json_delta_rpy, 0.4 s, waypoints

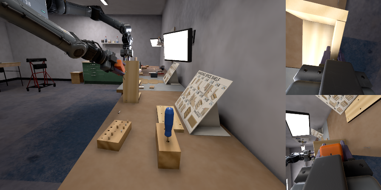R 504 -95 1148, 71 55 -44, -12 -53 -84, 46. L 547 268 1138, -7 -28 -96, -97 23 0, 22. Base. Camera 487 -873 1227, 16 95 -28, 99 -17 2

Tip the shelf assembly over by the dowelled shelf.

{"right": {"position": {"x": 6.3, "y": -55.0, "z": -14.7}, "rotation": {"roll": -16.9, "pitch": 3.8, "yaw": -0.5}, "grip": 0.38}, "left": {"position": {"x": -0.1, "y": -2.1, "z": 0.8}, "rotation": {"roll": -0.4, "pitch": 0.0, "yaw": -0.3}, "grip": 0.00}, "base": {"forward": 0.2, "left": 0.0, "turn_left": 0.0}}
